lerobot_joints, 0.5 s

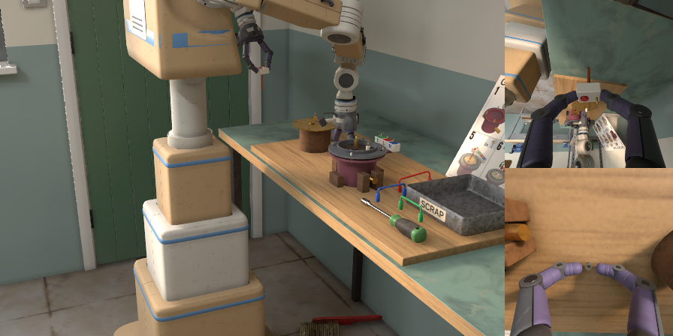R joints 73 10 -112 66 -61 -6 58, 403 -163 20, 0 0 -100, 0 100 0, 18, tips 0 -18 131, 0 17 131. L joints 84 71 -91 124 -59 6 -23, 332 270 218, 13 -47 -88, 97 26 0, 31, tips 0 24 146, 0 -23 146. Torso joints 627. Base. Camera -440 -1599 591, 34 88 -34, 93 -37 -1
{"right_j1.pos": 73.3, "right_j2.pos": 10.1, "right_j3.pos": -111.6, "right_j4.pos": 66.4, "right_j5.pos": -61.0, "right_j6.pos": -6.3, "right_j7.pos": 58.1, "right_grip.pos": 14, "right_thumb_x.pos": 0.0, "right_thumb_y.pos": -17.6, "right_thumb_z.pos": 130.5, "right_index_x.pos": 0.0, "right_index_y.pos": 17.1, "right_index_z.pos": 131.1, "left_j1.pos": 84.1, "left_j2.pos": 71.1, "left_j3.pos": -90.8, "left_j4.pos": 123.7, "left_j5.pos": -58.9, "left_j6.pos": 5.7, "left_j7.pos": -22.5, "left_grip.pos": 24, "left_thumb_x.pos": 0.0, "left_thumb_y.pos": 24.0, "left_thumb_z.pos": 145.6, "left_index_x.pos": 0.0, "left_index_y.pos": -23.2, "left_index_z.pos": 146.4, "t1.pos": 626.8, "forward.pos": 0.0, "left.pos": 0.0, "turn_left.pos": 0.0}

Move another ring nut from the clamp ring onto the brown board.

{"right_j1.pos": 80.0, "right_j2.pos": 14.1, "right_j3.pos": -106.8, "right_j4.pos": 77.9, "right_j5.pos": -69.1, "right_j6.pos": -6.2, "right_j7.pos": 64.2, "right_grip.pos": 15, "right_thumb_x.pos": 0.0, "right_thumb_y.pos": -17.5, "right_thumb_z.pos": 130.5, "right_index_x.pos": 0.0, "right_index_y.pos": 17.2, "right_index_z.pos": 131.0, "left_j1.pos": 84.1, "left_j2.pos": 71.1, "left_j3.pos": -90.8, "left_j4.pos": 123.7, "left_j5.pos": -58.9, "left_j6.pos": 5.7, "left_j7.pos": -22.5, "left_grip.pos": 12, "left_thumb_x.pos": 0.0, "left_thumb_y.pos": 12.2, "left_thumb_z.pos": 141.8, "left_index_x.pos": 0.0, "left_index_y.pos": -7.1, "left_index_z.pos": 140.8, "t1.pos": 626.8, "forward.pos": 0.0, "left.pos": 0.1, "turn_left.pos": 0.0}
